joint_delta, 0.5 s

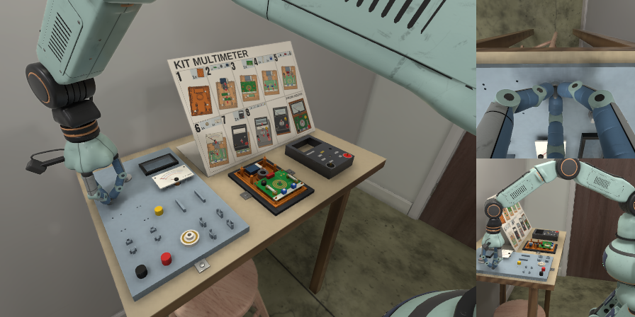R joints -28 57 65 -4 52 53, 548 306 25, 0 0 -100, 92 -39 0, 6, tips 0 -11 147, 10 5 147, -9 6 147. Torso joints 290. Camera 33 255 399, 73 -40 -55, -49 -87 -1

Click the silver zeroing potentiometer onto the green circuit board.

R500500500500500500494t500510496i489493493m513493493
